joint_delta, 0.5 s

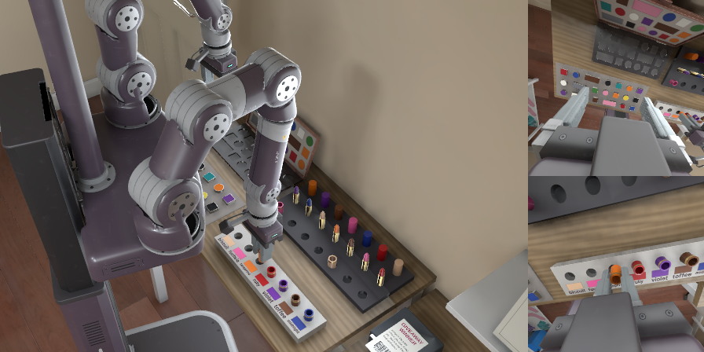R joints -20 34 44 114 1 -12 4, 271 -111 64, -1 -1 -100, 27 -96 0, 20. L joints 20 1 27 129 0 23 0, 294 276 254, 1 0 -100, 35 -94 0, 94. Torso joints 805. Base. Camera -28 -1000 1260, 23 67 -71, 94 -33 -1

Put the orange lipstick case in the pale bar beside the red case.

R488503505500485492526492 L501500500500501500498500 B500500500
